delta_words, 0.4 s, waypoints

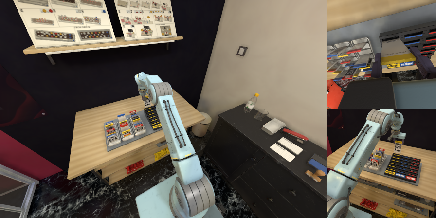R -168 538 754, -7 99 15, 89 -1 46, 57. Base. Camera 739, 0 65 76, 100 0 0

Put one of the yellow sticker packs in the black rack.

R right 2 down 14 away 2 tipaway 0 close 3 B500501500
